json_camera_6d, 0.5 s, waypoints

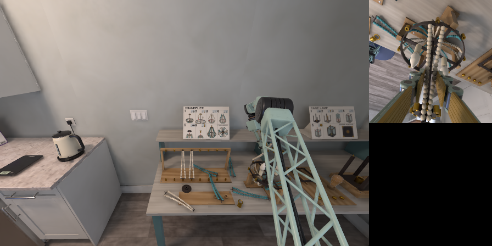R 624 204 952, 24 96 -16, 91 -17 37, 28. Base. Camera 881, 0 -91 -42
{"arm": {"position": [0.624, 0.204, 0.952], "rotation": [-0.324, 0.234, 0.917, 0.914, -0.170, 0.367], "gripper": 0.028}, "base": [0.000, 0.000, 0.000]}

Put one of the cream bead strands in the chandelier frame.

{"arm": {"position": [0.625, 0.212, 0.956], "rotation": [-0.324, 0.231, 0.917, 0.915, -0.169, 0.366], "gripper": 0.000}, "base": [0.000, 0.000, 0.000]}
